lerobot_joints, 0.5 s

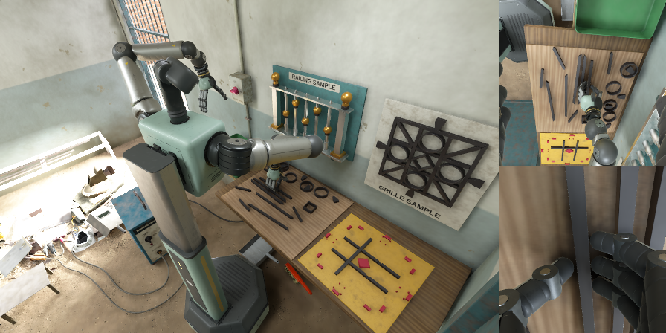R joints 73 25 -106 92 -67 -16 -13, 470 -113 27, 0 0 -100, -98 19 0, 15, tips 0 -17 144, 23 15 146, 0 15 146, -23 15 146. L joints -17 135 39 119 -63 46 -34, 444 246 488, 5 -18 -98, 98 -17 8, 126, tips 0 76 145, 23 -74 147, 0 -74 147, -23 -74 147. Torso joints 838. Base. Camera -403 -732 1058, 57 53 -63, 61 -78 -10
{"right_j1.pos": 73.2, "right_j2.pos": 25.4, "right_j3.pos": -106.2, "right_j4.pos": 92.1, "right_j5.pos": -66.9, "right_j6.pos": -16.0, "right_j7.pos": -13.3, "right_grip.pos": 12, "right_thumb_x.pos": 0.0, "right_thumb_y.pos": -17.2, "right_thumb_z.pos": 144.5, "right_index_x.pos": 23.0, "right_index_y.pos": 15.5, "right_index_z.pos": 146.4, "right_middle_x.pos": 0.0, "right_middle_y.pos": 15.1, "right_middle_z.pos": 146.1, "right_ring_x.pos": -23.0, "right_ring_y.pos": 14.7, "right_ring_z.pos": 146.2, "left_j1.pos": -17.1, "left_j2.pos": 134.9, "left_j3.pos": 39.4, "left_j4.pos": 119.2, "left_j5.pos": -63.4, "left_j6.pos": 45.6, "left_j7.pos": -33.5, "left_grip.pos": 100, "left_thumb_x.pos": 0.0, "left_thumb_y.pos": 75.7, "left_thumb_z.pos": 144.9, "left_index_x.pos": 23.0, "left_index_y.pos": -74.0, "left_index_z.pos": 146.6, "left_middle_x.pos": 0.0, "left_middle_y.pos": -74.0, "left_middle_z.pos": 146.6, "left_ring_x.pos": -23.0, "left_ring_y.pos": -74.0, "left_ring_z.pos": 146.6, "t1.pos": 838.5, "forward.pos": 0.0, "left.pos": 0.0, "turn_left.pos": 0.0}

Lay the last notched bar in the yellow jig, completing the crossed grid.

{"right_j1.pos": 73.1, "right_j2.pos": 25.1, "right_j3.pos": -106.3, "right_j4.pos": 91.8, "right_j5.pos": -66.8, "right_j6.pos": -16.1, "right_j7.pos": -13.5, "right_grip.pos": 5, "right_thumb_x.pos": 0.0, "right_thumb_y.pos": -13.2, "right_thumb_z.pos": 144.7, "right_index_x.pos": 23.0, "right_index_y.pos": 11.2, "right_index_z.pos": 146.7, "right_middle_x.pos": 0.0, "right_middle_y.pos": 11.3, "right_middle_z.pos": 146.5, "right_ring_x.pos": -23.0, "right_ring_y.pos": 11.4, "right_ring_z.pos": 146.5, "left_j1.pos": -17.1, "left_j2.pos": 135.0, "left_j3.pos": 39.4, "left_j4.pos": 119.1, "left_j5.pos": -63.4, "left_j6.pos": 45.6, "left_j7.pos": -33.5, "left_grip.pos": 100, "left_thumb_x.pos": 0.0, "left_thumb_y.pos": 75.7, "left_thumb_z.pos": 144.9, "left_index_x.pos": 23.0, "left_index_y.pos": -74.0, "left_index_z.pos": 146.6, "left_middle_x.pos": 0.0, "left_middle_y.pos": -74.0, "left_middle_z.pos": 146.6, "left_ring_x.pos": -23.0, "left_ring_y.pos": -74.0, "left_ring_z.pos": 146.6, "t1.pos": 838.4, "forward.pos": 0.0, "left.pos": 0.1, "turn_left.pos": 0.0}
